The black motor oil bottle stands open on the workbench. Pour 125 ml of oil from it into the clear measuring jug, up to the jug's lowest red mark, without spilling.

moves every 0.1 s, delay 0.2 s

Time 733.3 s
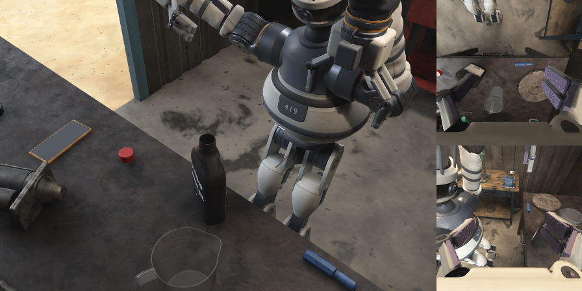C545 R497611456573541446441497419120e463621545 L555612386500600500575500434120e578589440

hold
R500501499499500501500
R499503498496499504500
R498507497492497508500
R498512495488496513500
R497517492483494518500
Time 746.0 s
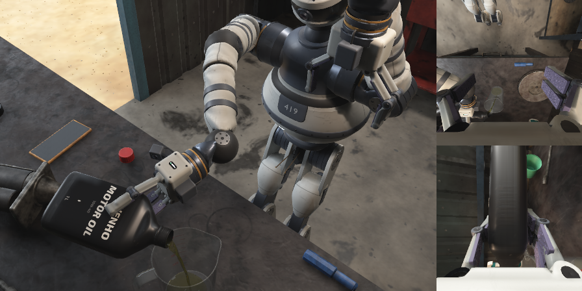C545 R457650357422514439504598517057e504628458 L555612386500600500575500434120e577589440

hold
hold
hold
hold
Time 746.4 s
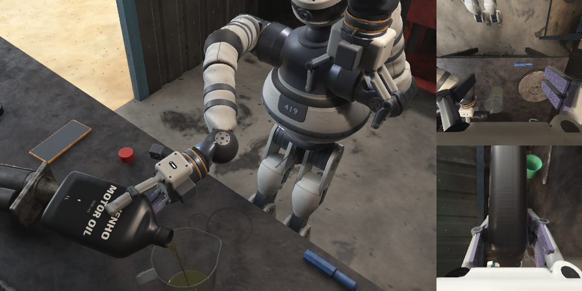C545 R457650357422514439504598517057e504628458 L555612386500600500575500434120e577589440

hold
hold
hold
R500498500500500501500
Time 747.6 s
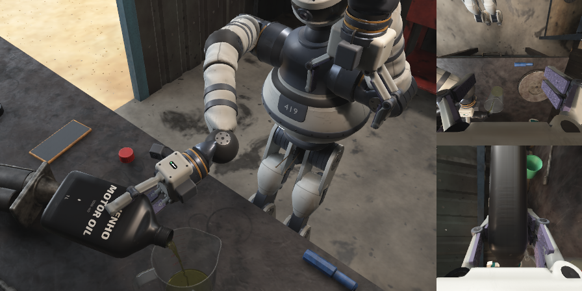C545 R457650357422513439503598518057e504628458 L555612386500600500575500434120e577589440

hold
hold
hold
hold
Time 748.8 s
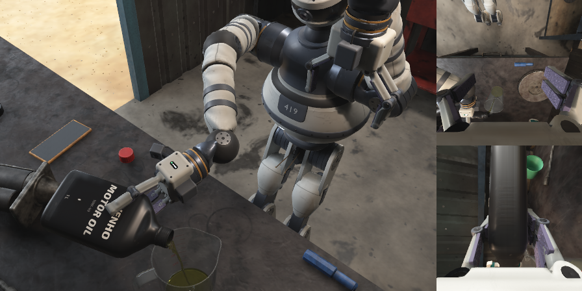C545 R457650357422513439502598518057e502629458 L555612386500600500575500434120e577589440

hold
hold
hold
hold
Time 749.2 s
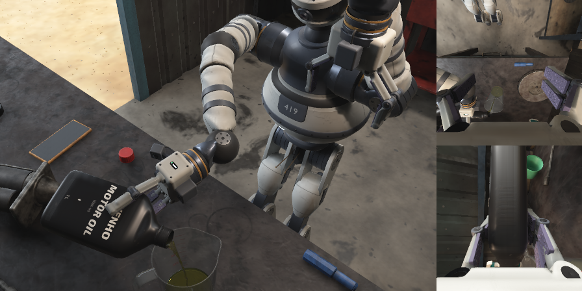C545 R457650357422513439502598518057e502629458 L555612386500600500575500434120e577589440

hold
hold
hold
hold
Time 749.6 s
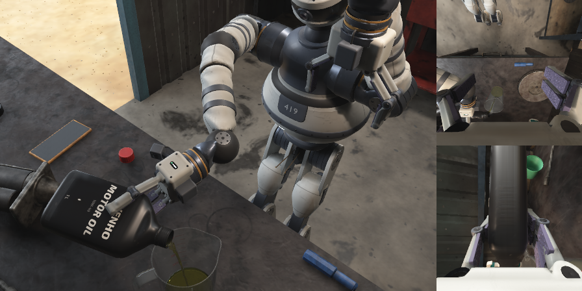C545 R457650357422513439502598518057e502629458 L555612386500600500575500434120e577589440

hold
hold
hold
hold
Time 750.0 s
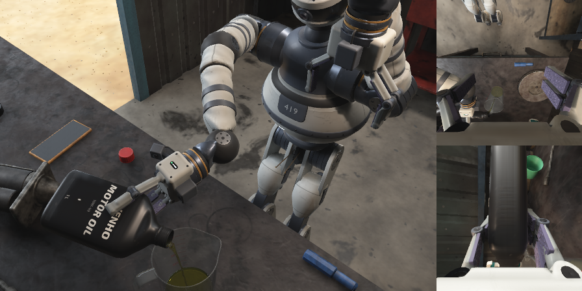C545 R457650357422513439502598518057e502629458 L555612386500600500575500434120e577589440

hold
hold
hold
hold
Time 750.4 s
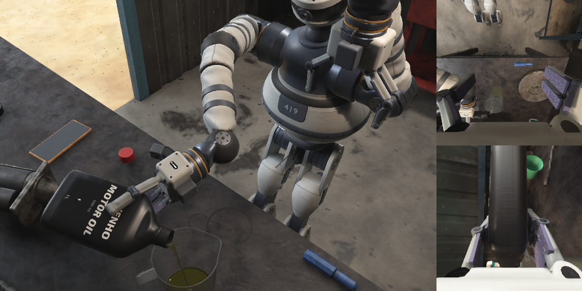C545 R457650357422513439502598518057e502629458 L555612386500600500575500434120e577589440

hold
hold
hold
R500500500499500500500
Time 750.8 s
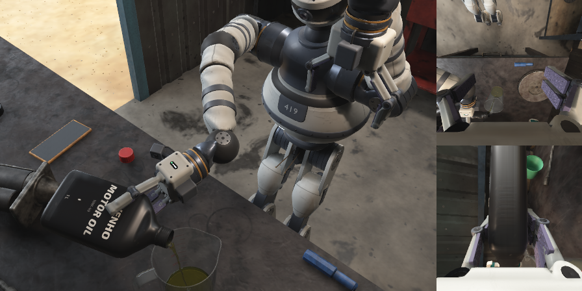C545 R457650357422513439502598518057e502629458 L555612386500600500575500434120e577589440

R499502501499500498500
R499505501498500495500
R499506501497500492500
R499508500496500490500
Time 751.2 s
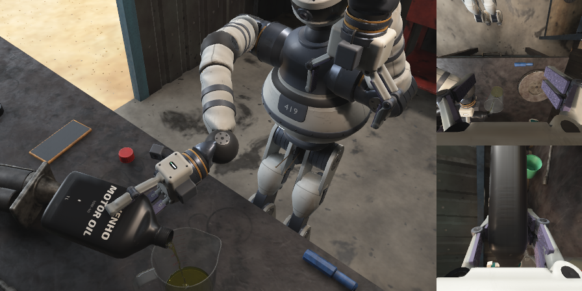C545 R457651357422515439506598517057e501629458 L555612386500600500575500434120e577589440

R499508500495500489500
R500507500495500490500
R500504501497500492500
R501502500498500495500
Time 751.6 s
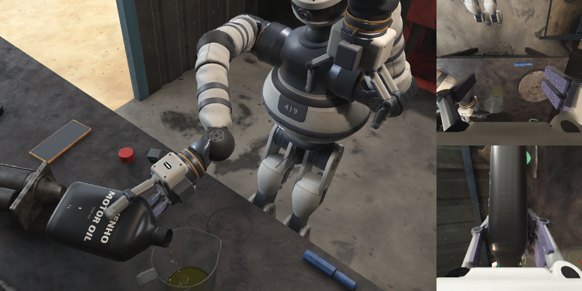C545 R456655357425523438522597510057e499629459 L555612386500600500575500434120e577589440

R501500500499500498500
hold
R500499500500500500500
hold
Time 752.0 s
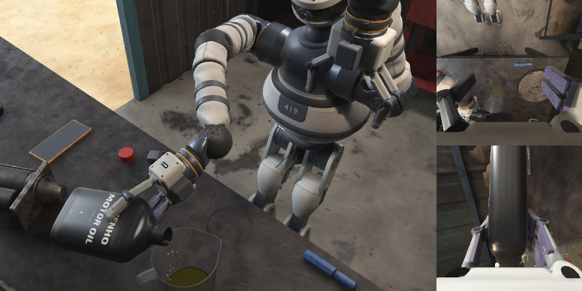C545 R457655357427526437527596508057e498629460 L555612386500600500575500434120e577589440

hold
hold
hold
hold
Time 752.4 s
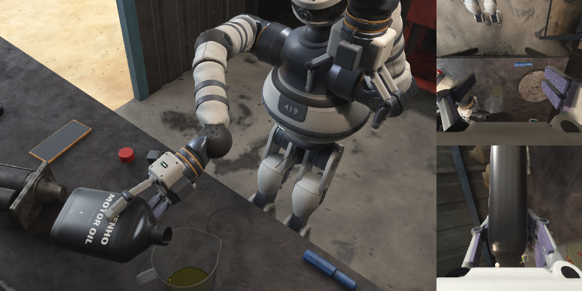C545 R457655357427527437528596508057e498629460 L555612386500600500575500434120e577589440

hold
hold
hold
hold
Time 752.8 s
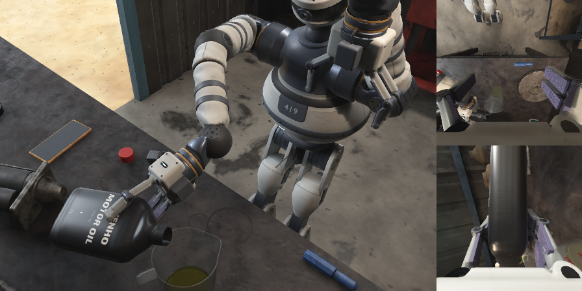C545 R457655357427527437528596508057e498629460 L555612386500600500575500434120e577589440

R500499500499500499500
R501498500498500496500
R501496500496500492500
R501494500495499488500
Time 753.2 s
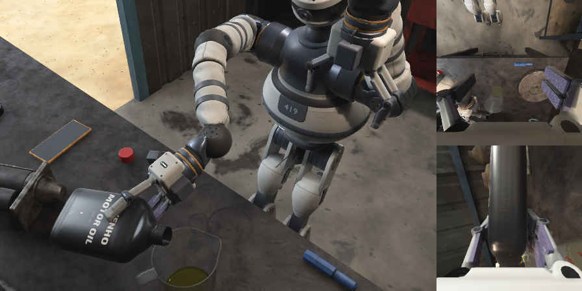C545 R457655357428528437531595507057e498629460 L555612386500600500575500434120e577589440

R501494500495499485500
R501494500495499483500
R501495500494498483500
R500496500494497483500
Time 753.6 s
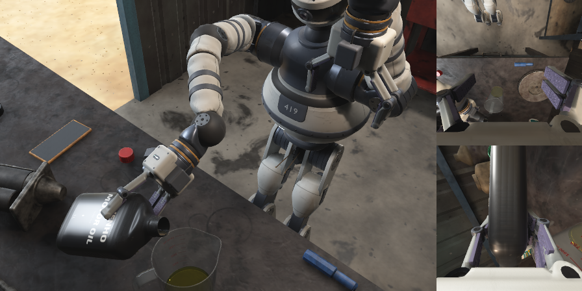C545 R457653357436539434551586501057e494626462 L555612386500600500575500434120e577589440

R499497500495497483500
R499497501496497483500e484504507
R501497503495496483500
R502497506495496483500
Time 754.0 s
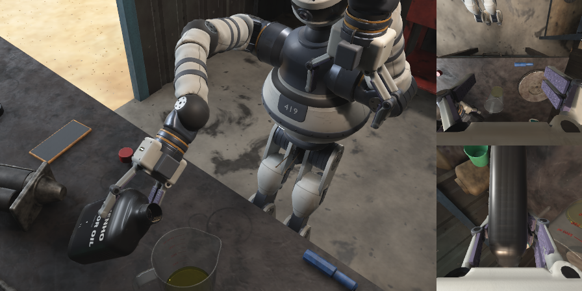C545 R457652357453550427574567497057e488626466 L555612386500600500575500434120e577589440

R507498512496496483500
R513498517496495483500
R520498524496495483500
R526498530496494483500
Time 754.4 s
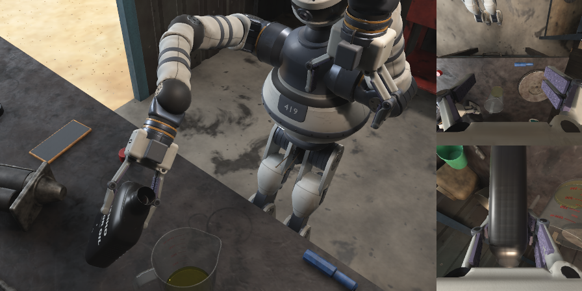C545 R460651361469554422588548498057e479625474 L555612386500600500575500434120e577589440

R531499537497494484500e472494539
R535500540498493484500
R536501541498493486500
R537503541498494487500
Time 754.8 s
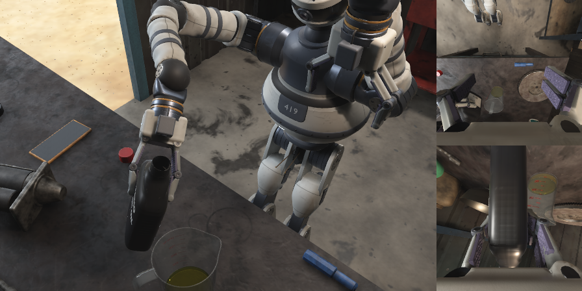C545 R472651376489554417597526504057e467622490 L555612386500600500575500434120e577589440

R536509541499494488500e484503534
R534515538499494489500e485509529
R529525533499495490500e486515523
R524531526499496492500
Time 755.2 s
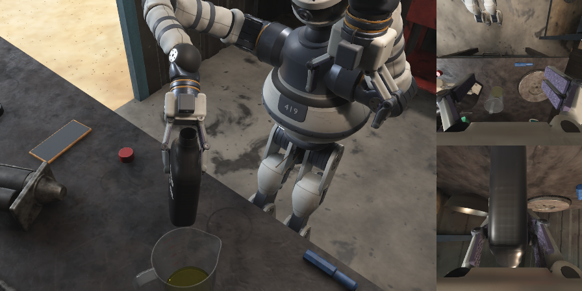C545 R487654392505552414599509511057e461622505 L555612386500600500575500434120e577589440

R516531516500497495500
R508527508501498497500
R502516503
R501509502
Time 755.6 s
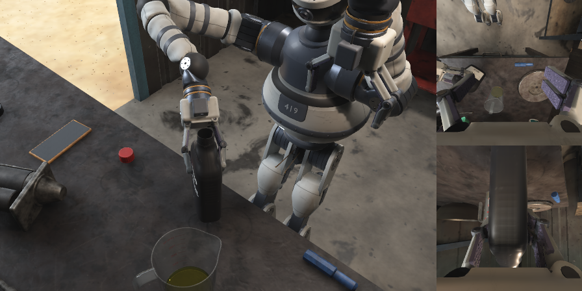C545 R494666399512550414599501515057e457629509 L554612386500600500575500434120e577589440

R501503501
hold
hold
hold
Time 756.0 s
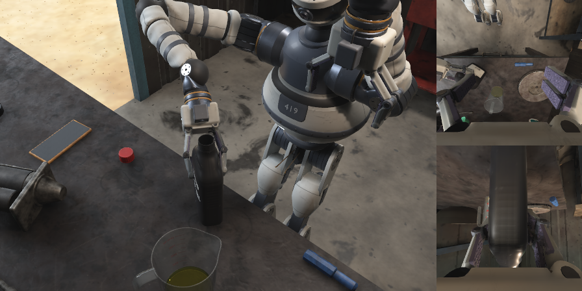C545 R494668400513550414599501515057e456630509 L555612386500600500575500434120e577589440

R500500500500500499528
hold
hold
hold
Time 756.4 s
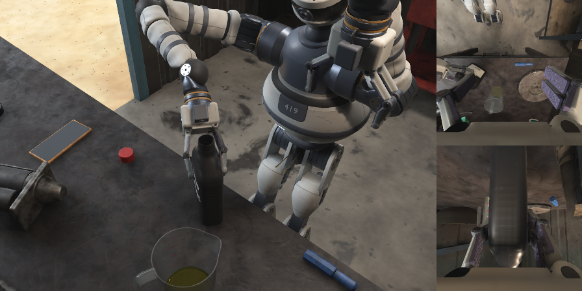C545 R494668400513550415599500515058e456630509 L555612386500600500575500434120e577589440

hold
hold
R500499501500500500535
R499497505
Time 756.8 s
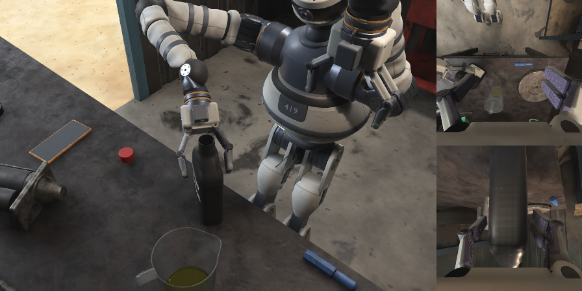C545 R494668400513550415599500515085e456631509 L555612386500600500575500434120e577589440

R498493512
R496486523501500500500
R495479532502500501500
R494472538505500501500
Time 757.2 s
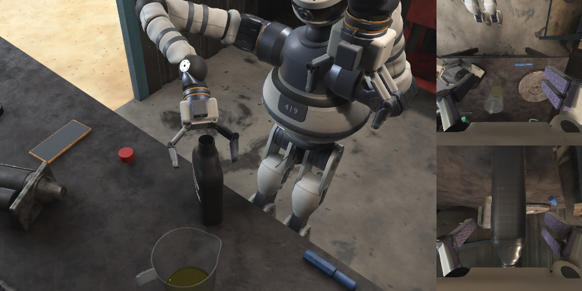C545 R493665405513550415599500515120e456629515 L555612386500600500575500434120e577589440

R494469539509500501500e505486536
R495468537510500501500e506490528
R496471533510499502500
R497477524507499501500
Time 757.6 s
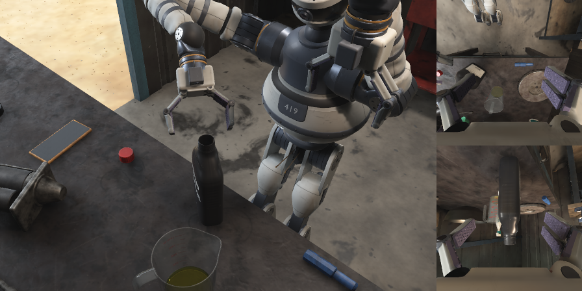C545 R490653421512558420599500514120e458624530 L555612386500600500575500434120e577589439

R499487515505500501500
R499494506503500500500
hold
hold
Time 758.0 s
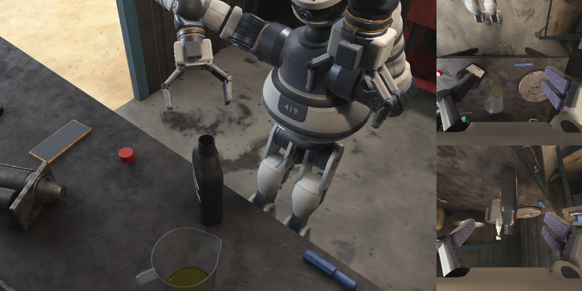C545 R490646428511564424599500515120e459622534 L555612386500600500575500434120e577589440

hold
hold
hold
hold
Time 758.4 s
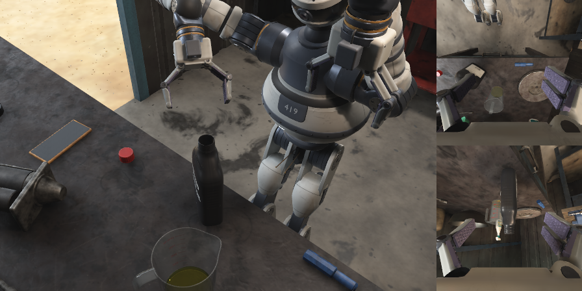C545 R490646428512564424599500515120e459622534 L555612386500600500575500434120e577589440

hold
hold
hold
hold
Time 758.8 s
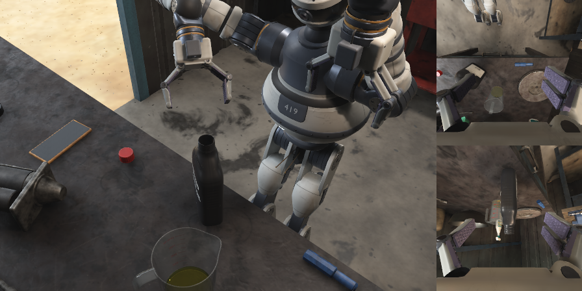C545 R490646428512564424599500515120e459622534 L555612386500600500575500434120e577589440

hold
hold
hold
hold
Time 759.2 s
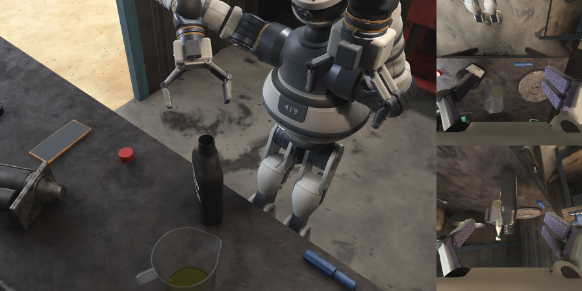C545 R490646428512564424599500515120e459622534 L555612386500600500575500434120e577589440

hold
hold
hold
hold
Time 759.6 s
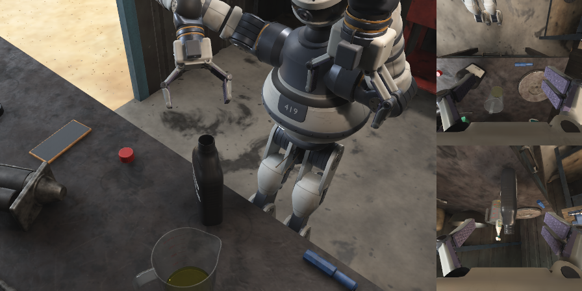C545 R490646428512564424599500515120e459622534 L555612386500600500575500434120e577589440

done
